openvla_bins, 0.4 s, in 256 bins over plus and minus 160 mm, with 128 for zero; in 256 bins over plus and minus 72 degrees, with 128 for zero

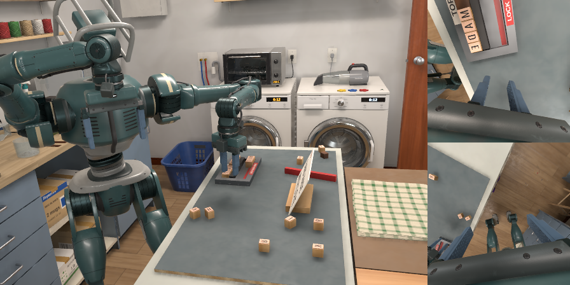R -229 -10 932, 7 94 33, -90 20 -38, 110. L 53 89 1285, 5 94 34, 74 19 -64, 36. Base. Camera 1456, -7 -94 -33

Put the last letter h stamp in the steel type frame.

128 128 128 128 128 128 255 97 160 61 129 150 135 83 128 128 128
